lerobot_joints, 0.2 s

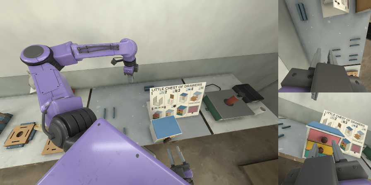R joints 147 115 -48 126 57 -45 132, 253 -101 145, 69 73 0, 64 -60 48, 44. L joints 138 71 46 117 -44 -103 4, 439 320 326, 1 0 -100, -93 -37 -1, 24. Torso joints 826. Base. Camera 110 40 772, 48 32 -81, 55 -83 0
{"right_j1.pos": 147.5, "right_j2.pos": 115.2, "right_j3.pos": -47.6, "right_j4.pos": 126.0, "right_j5.pos": 56.9, "right_j6.pos": -45.0, "right_j7.pos": 132.1, "right_grip.pos": 47, "left_j1.pos": 137.8, "left_j2.pos": 70.8, "left_j3.pos": 46.1, "left_j4.pos": 117.1, "left_j5.pos": -44.5, "left_j6.pos": -102.9, "left_j7.pos": 3.7, "left_grip.pos": 25, "t1.pos": 825.9, "forward.pos": 0.0, "left.pos": 0.0, "turn_left.pos": 0.0}

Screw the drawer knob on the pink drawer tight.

{"right_j1.pos": 140.6, "right_j2.pos": 107.1, "right_j3.pos": -45.3, "right_j4.pos": 129.6, "right_j5.pos": 60.7, "right_j6.pos": -53.4, "right_j7.pos": 133.1, "right_grip.pos": 47, "left_j1.pos": 137.8, "left_j2.pos": 70.8, "left_j3.pos": 46.1, "left_j4.pos": 117.0, "left_j5.pos": -44.5, "left_j6.pos": -102.9, "left_j7.pos": 3.6, "left_grip.pos": 25, "t1.pos": 825.9, "forward.pos": 0.0, "left.pos": 0.0, "turn_left.pos": 0.0}
